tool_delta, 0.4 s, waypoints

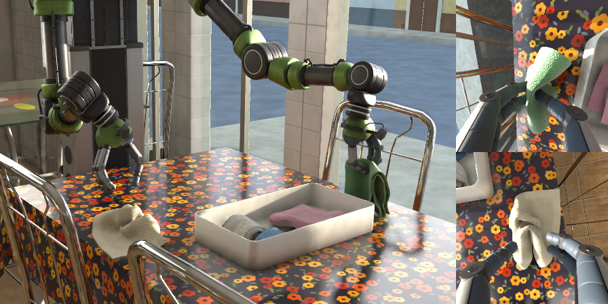R -243 488 1507, 17 95 -26, -83 0 -56, 46, tips 0 -32 146, 12 31 146, -12 31 147. L 370 484 1658, 33 92 23, -76 40 -52, 4, tips 0 11 144, 12 -11 146, -12 -10 146. Base. Camera 1391, 0 26 97, 100 -2 0

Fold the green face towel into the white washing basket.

R500500500500500500501t500500500i500500500m500500500 L500543493507501500496t500475486i500521490m500520490 B500500500
